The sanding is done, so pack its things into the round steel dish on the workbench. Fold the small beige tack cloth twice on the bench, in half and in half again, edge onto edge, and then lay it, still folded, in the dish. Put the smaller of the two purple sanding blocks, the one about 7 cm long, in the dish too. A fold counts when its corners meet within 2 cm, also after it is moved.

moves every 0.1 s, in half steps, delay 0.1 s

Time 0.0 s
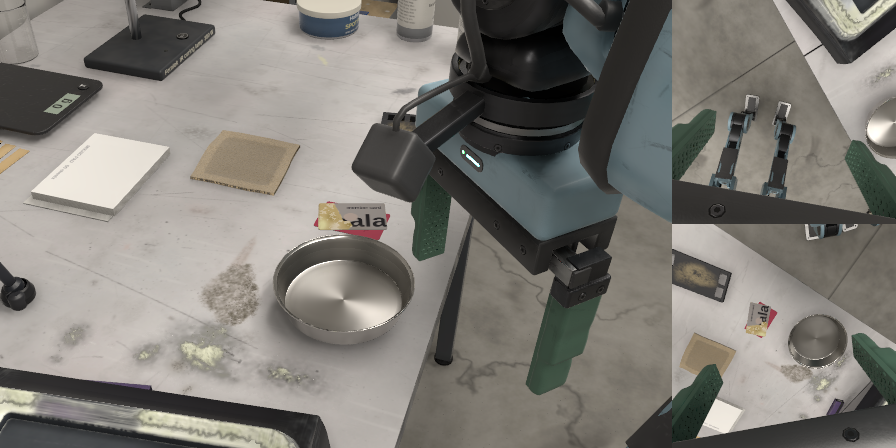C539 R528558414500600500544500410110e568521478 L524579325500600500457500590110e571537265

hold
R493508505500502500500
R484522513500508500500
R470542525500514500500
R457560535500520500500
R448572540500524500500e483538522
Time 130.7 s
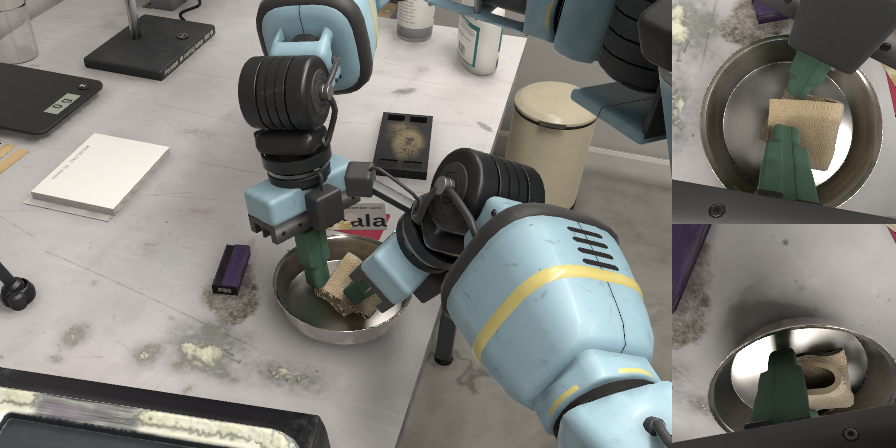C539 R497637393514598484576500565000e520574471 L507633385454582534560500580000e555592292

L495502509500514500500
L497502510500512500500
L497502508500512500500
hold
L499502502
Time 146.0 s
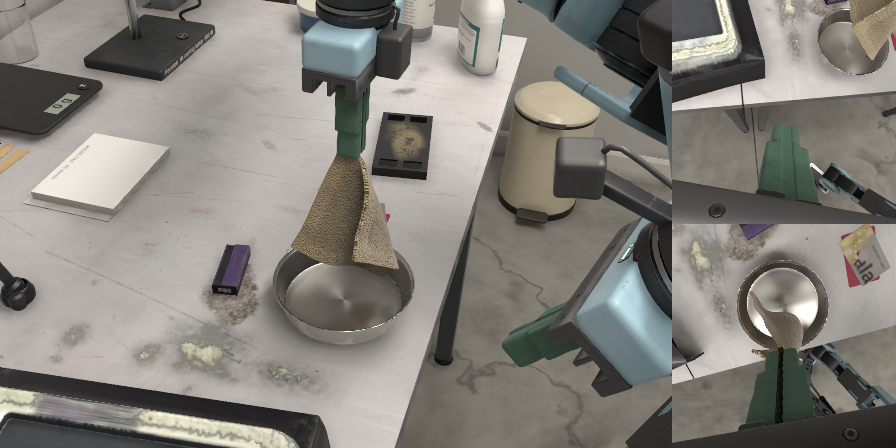C539 R505591387500600500538500592002e516552462 L532592329455582535561500579000e579574241

hold
hold
hold
hold
hold
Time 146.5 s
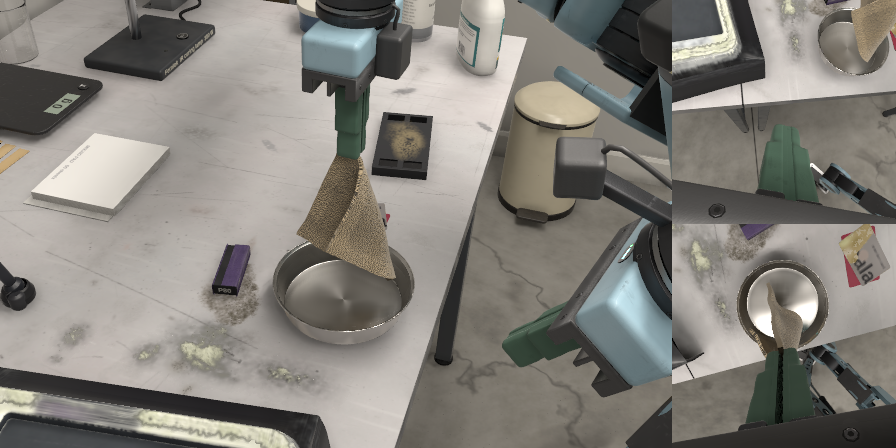C539 R505591387500600500538500592002e516552462 L532592329455582535561500579000e579574241

hold
hold
hold
hold
hold
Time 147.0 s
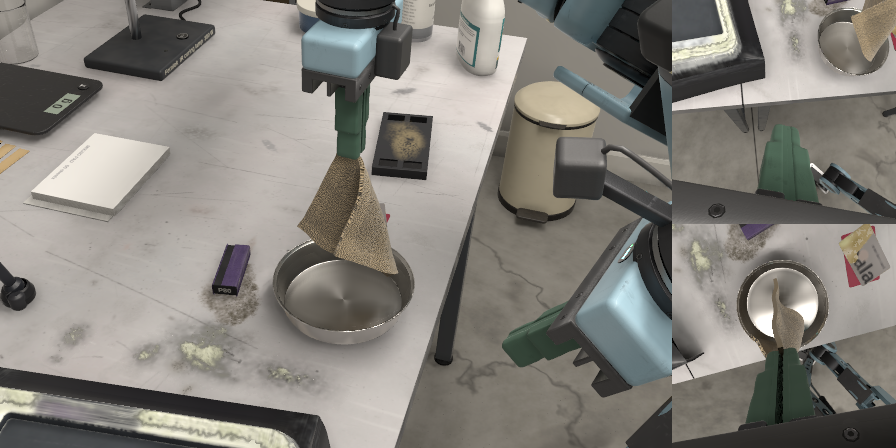C539 R505591387500600500538500592002e516552462 L532592329455582535561500579000e579574241

hold
hold
hold
hold
hold
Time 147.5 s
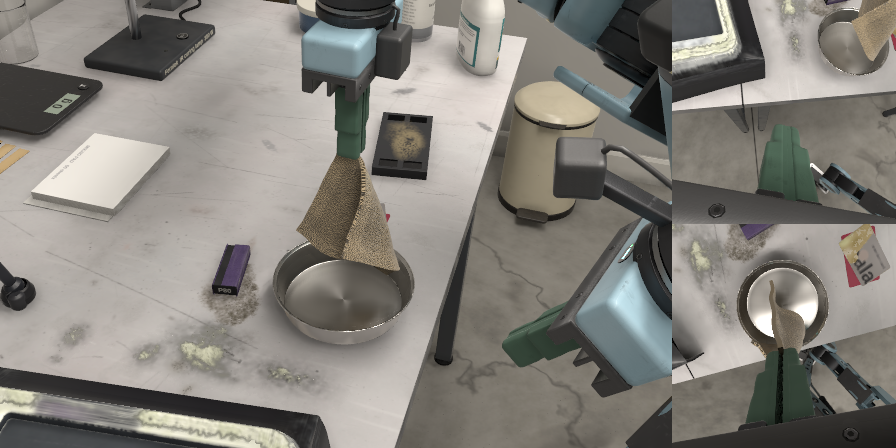C539 R505591387500600500538500592002e516552462 L532592329455582535561500579000e579574241

hold
hold
hold
hold
hold
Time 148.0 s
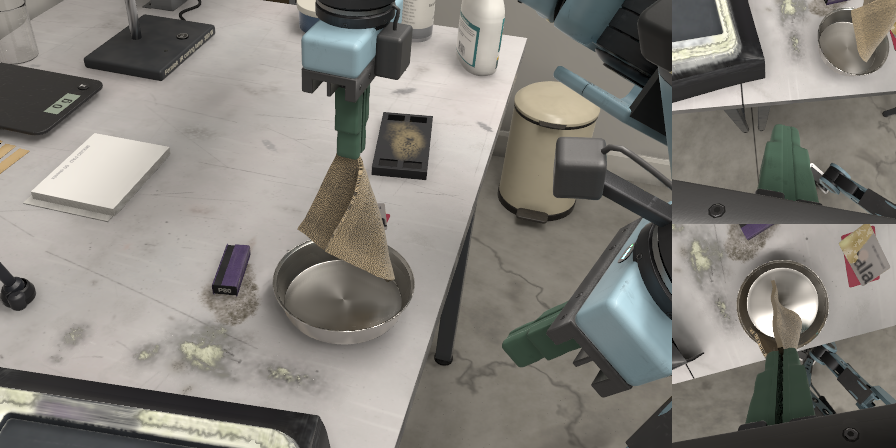C539 R505591387500600500538500592002e516552462 L532592329455582535561500579000e579574241

hold
hold
hold
hold
hold
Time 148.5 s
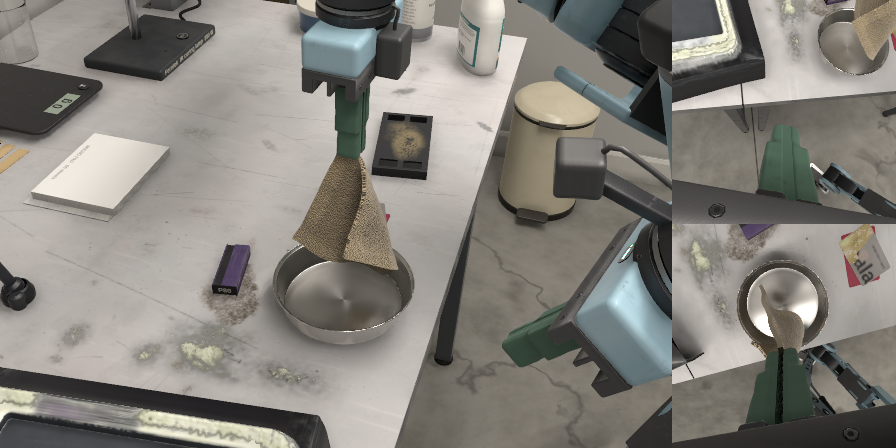C539 R505591387500600500538500592002e516552462 L532592329455582535561500579000e579574241

hold
hold
hold
hold
hold
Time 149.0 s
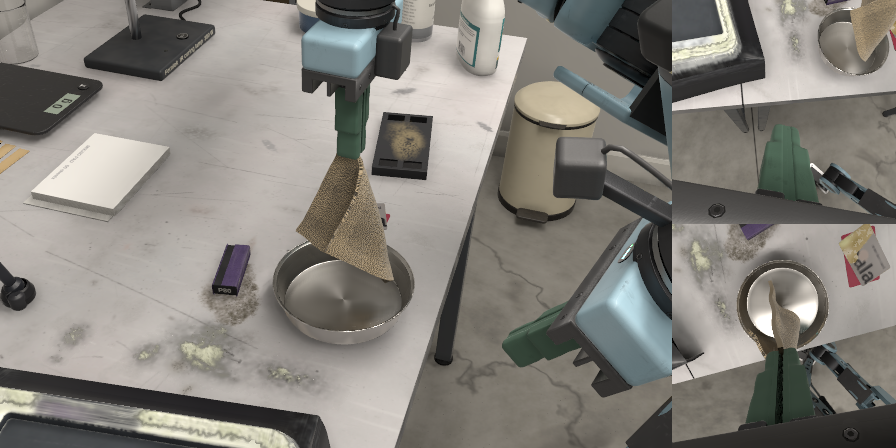C539 R505591387500600500538500592002e516552462 L532592329455582535561500579000e579574241

hold
hold
hold
hold
hold
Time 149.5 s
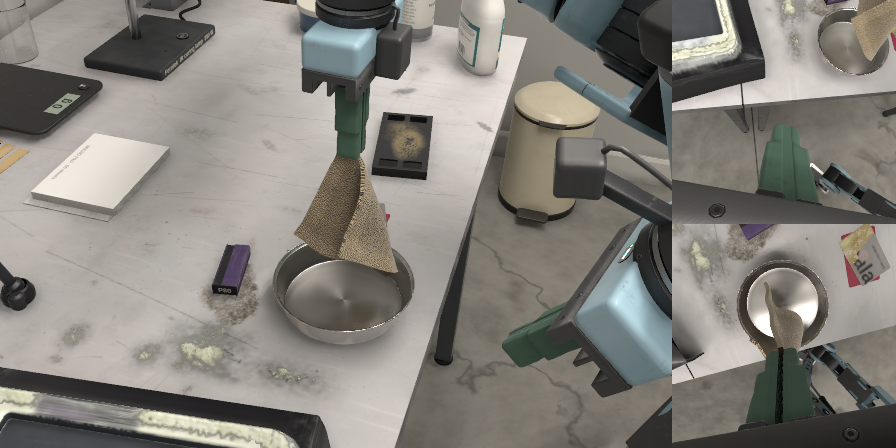C539 R505591387500600500538500592002e516552462 L532592329455582535561500579000e579574241

hold
hold
hold
hold
hold
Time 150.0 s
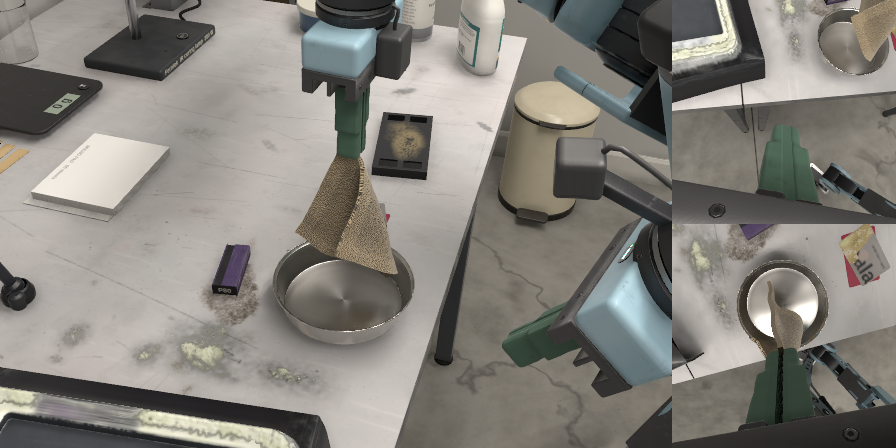C539 R505591387500600500538500592002e516552462 L532592329455582535561500579000e579574241

hold
hold
hold
hold
hold
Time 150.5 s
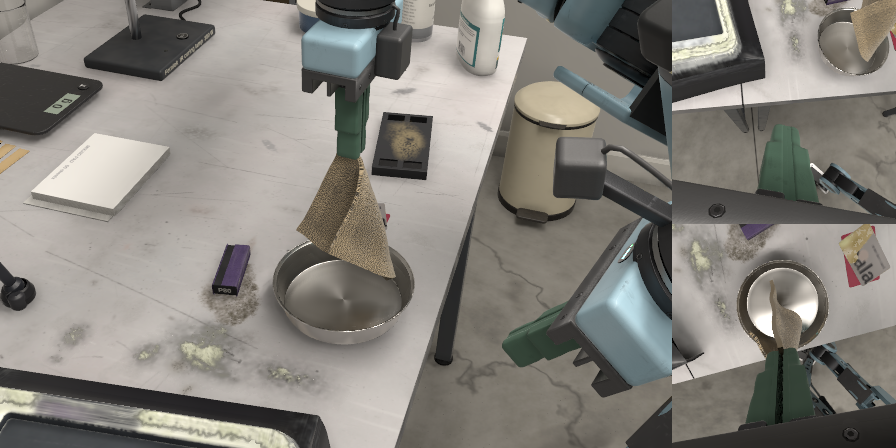C539 R505591387500600500538500592002e516552462 L532592329455582535561500579000e579574241

hold
hold
hold
hold
hold
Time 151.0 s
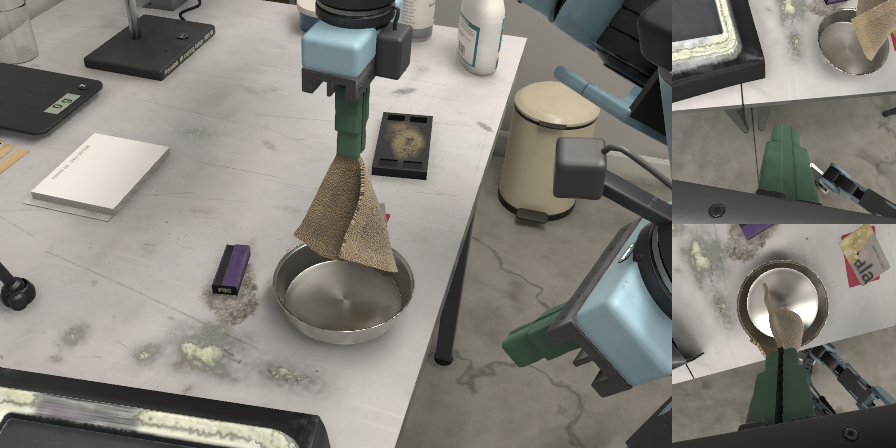C539 R505591387500600500538500592002e516552462 L532592329455582535561500579000e579574241

hold
hold
hold
R491500505500502500500
R482500514
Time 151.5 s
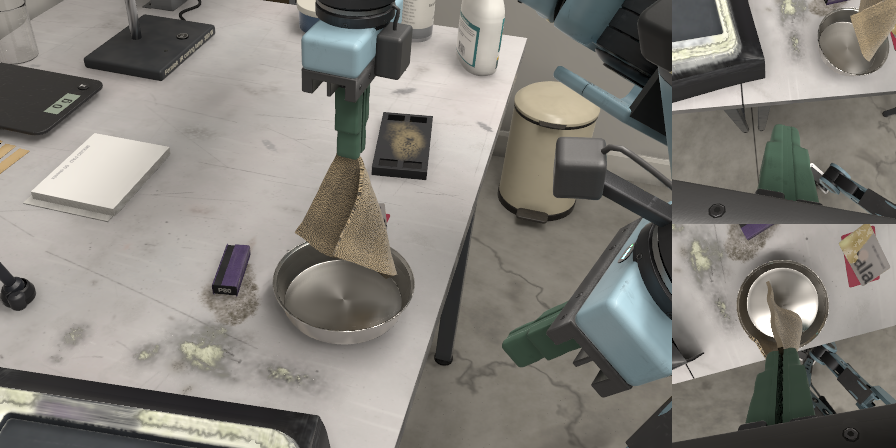C539 R505591387500600500538500592002e516552462 L532592329455582535561500579000e579574241

R471502520500502500500
R465502526500504500500
R458500531
R454500532500504500500
R453502534499504502500e510504513
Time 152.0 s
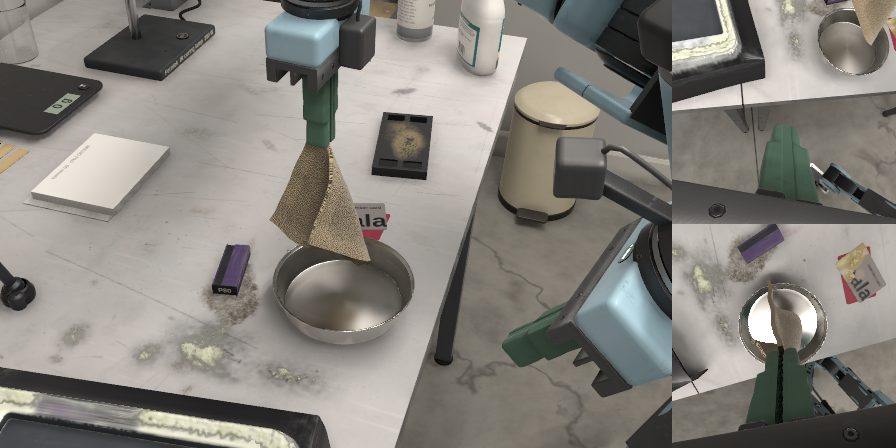C539 R497591393500600500541500591002e518554465 L532592329455582535561500579000e579574241

R453502534499504502500
R453500534502504501500
R453502534502504501500
R451502533500504500500
R453500534500504500500
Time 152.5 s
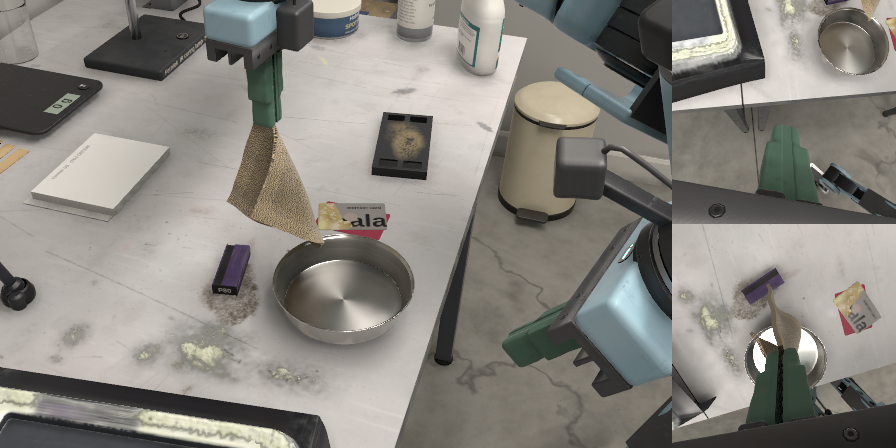C539 R484592403500600500544500590002e520556468 L532592329455582535561500579000e579574241

R453500534500506500500
R453500534
R453502534500504503500
R453502534500504503500
R454504532500504500500
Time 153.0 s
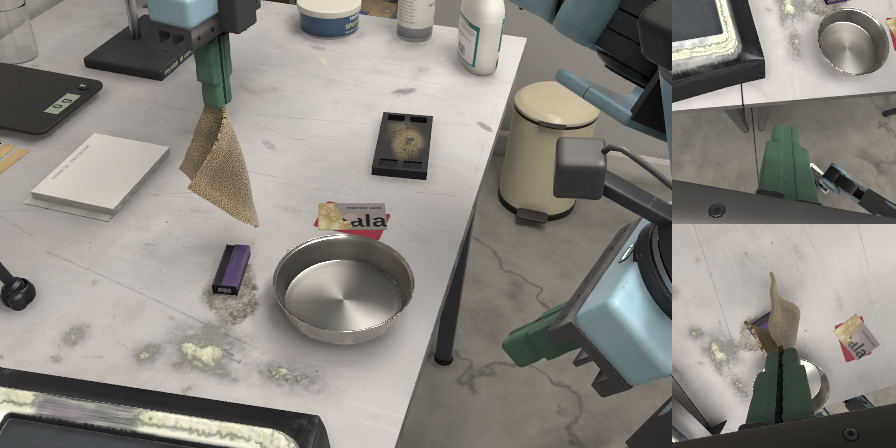C539 R471592412500600500548500588002e519558468 L532592329455582535561500579000e579574241

R457504532500504500500
R459508529502504501500
R463510527e497498495
R467512525499502502500e500494497
R469512526499504502500e497502498
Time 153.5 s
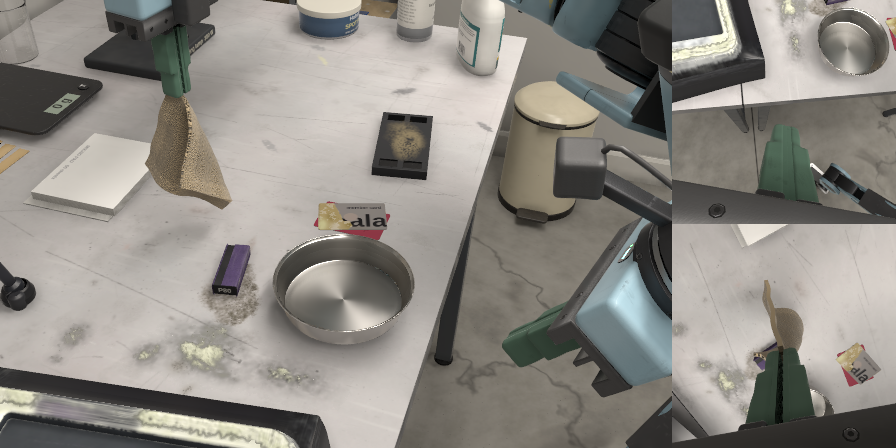C539 R459594421500600500550499586002e518558466 L532592329455582535561500579000e579574241

R470514525e494506495
R471516523e495500493
R471518523500502500500e493502492
R476516524
R496516525498502503500
